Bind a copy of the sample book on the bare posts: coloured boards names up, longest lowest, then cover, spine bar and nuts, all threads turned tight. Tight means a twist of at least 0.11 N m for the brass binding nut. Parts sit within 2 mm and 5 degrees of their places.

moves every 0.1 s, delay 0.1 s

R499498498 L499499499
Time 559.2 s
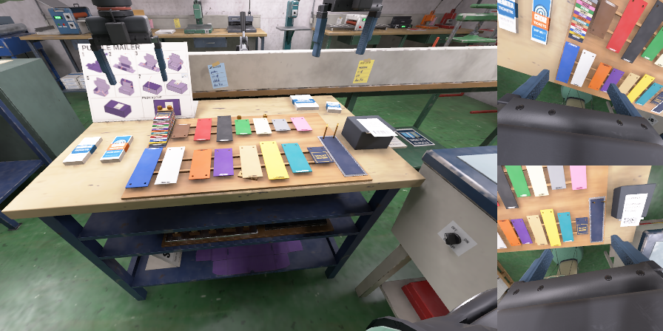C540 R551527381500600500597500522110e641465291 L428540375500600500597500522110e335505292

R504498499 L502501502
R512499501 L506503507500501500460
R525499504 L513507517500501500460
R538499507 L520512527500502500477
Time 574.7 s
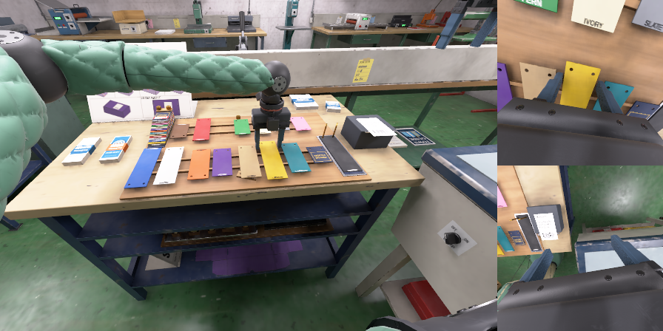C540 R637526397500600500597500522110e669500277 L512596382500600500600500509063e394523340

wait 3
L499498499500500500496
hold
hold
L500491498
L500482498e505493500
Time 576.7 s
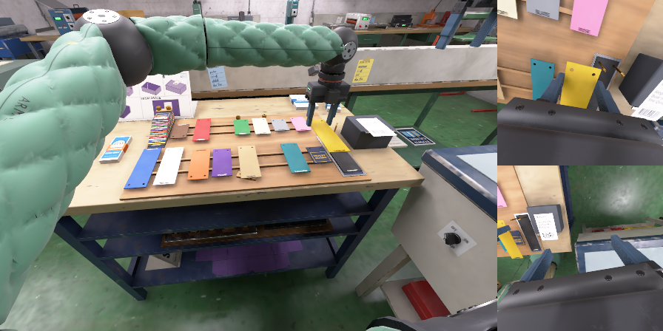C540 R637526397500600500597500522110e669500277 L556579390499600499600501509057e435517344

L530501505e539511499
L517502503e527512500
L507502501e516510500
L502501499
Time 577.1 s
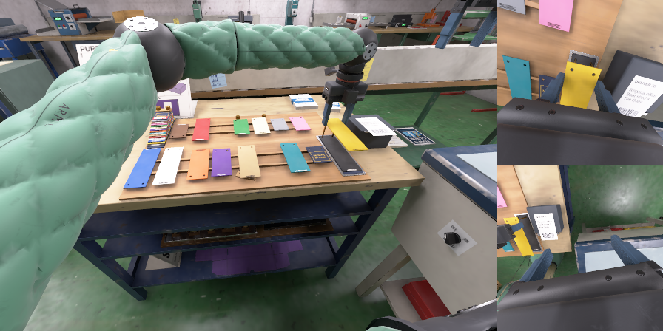C540 R636526397500600500597500522110e668500277 L567580392499600500600501509057e449519344

hold
hold
L499499499
L499499499
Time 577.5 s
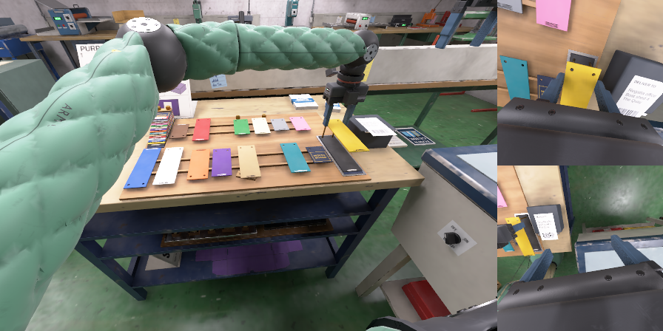C540 R637526397500600500597500522110e669500277 L568581392500600500600500509057e450520344

hold
hold
L499500499
L499503499
L499505499
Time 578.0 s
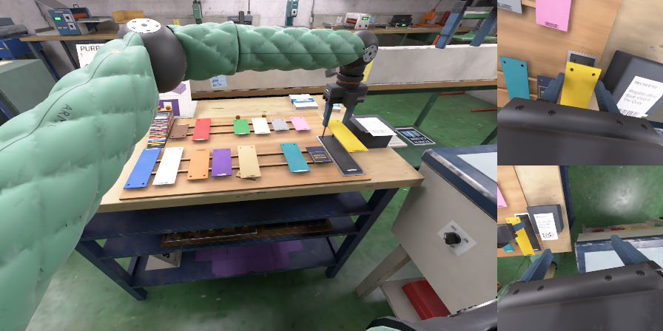C540 R637526397500600500597500522110e669500277 L568582393500600500600500509057e450520344

L499506498
L499511498
L499517499
L499522499
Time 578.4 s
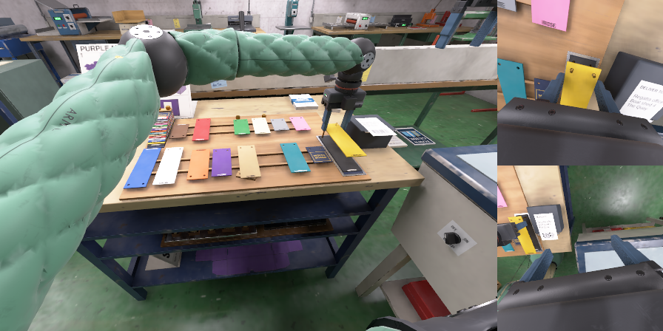C540 R637526397500600500597500522110e669500277 L568585392500600500600500509057e450522344

L499522498e509517503
L500516499e508512501
L500510499
L499504499
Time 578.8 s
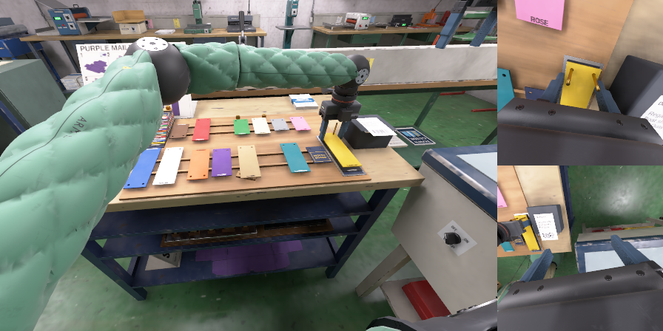C540 R637526397500600500597500522110e669500277 L568595392500600500600500509057e450526345

hold
L499499499
hold
L499498498500500499510
L499498498500500500509
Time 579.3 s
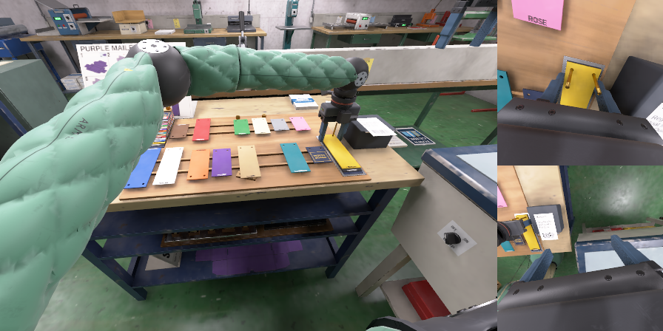C540 R637526397500600500597500522110e669500277 L568597393500600500600500509057e450527346

hold
hold
L499497499
L499491499
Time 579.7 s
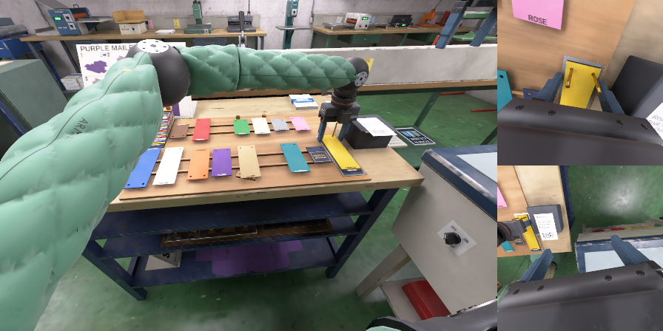C540 R637526397500600500597500522110e669500277 L568596392500600500600500509066e450527346

L499482499
L498469499
L495461497500502500500e503486496
L484468493500509499500e491486498
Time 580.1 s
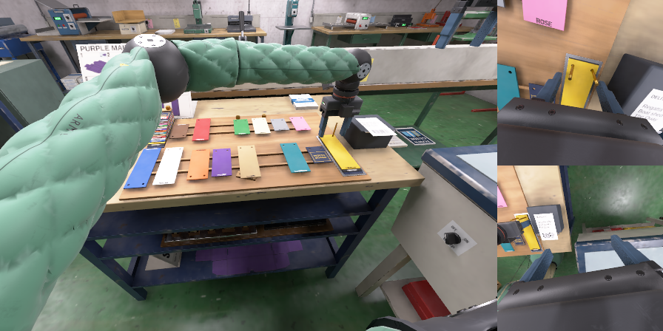C540 R637526397500600500597500522110e669500277 L568589392500600500600500509066e450524345

L471480489500517500500e476495501
L458489487500524500500e462503503
L451495483500529500500e454505502
L447499482500531500500e451508501
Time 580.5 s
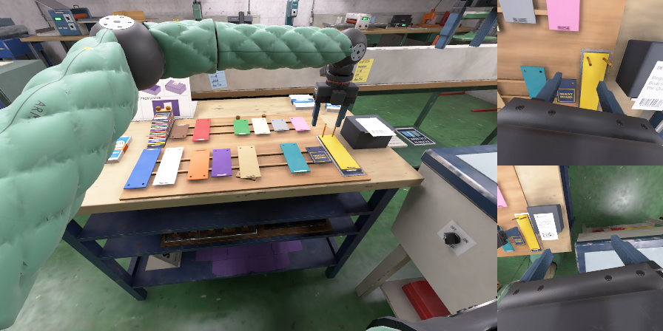C540 R636526397500600500597500522110e669500277 L556580389500600500599500486066e437519345

L447498481499532500500e451510499
L447498481499532500500e452510497
L448499481500532501500e453511495
L448499482500532501500e454511493
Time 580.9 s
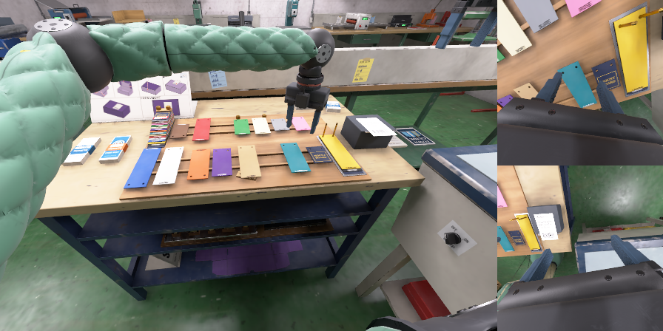C540 R637526397500600500597500522110e669500277 L537579382501600500585500447066e412520344

L446499481499532500500e453513491
L447499481499532500500e452512488
L448499482499531501500
L446499481499532501500
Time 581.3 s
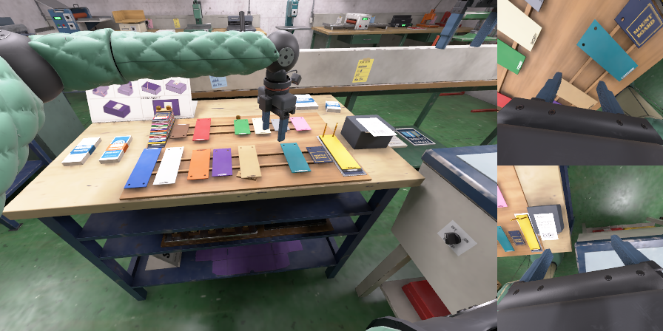C540 R637526397500600500597500522110e670500277 L512579374501600500546500411066e390523339

L448499481500531500500e455513482
L448498482500531500500e455511479
L447498482500532501500e455512477
L446499482499532501500e458514476
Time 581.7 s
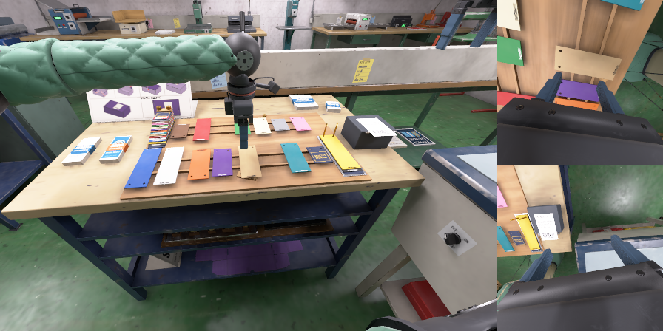C540 R637526397500600500597500522110e670500277 L492579368501600500506500400066e368528330

L446498481499532500500e458515473
L447498481500532500500e458514470
L447499481500532501500e459513468
L448499482499531501500e462512467
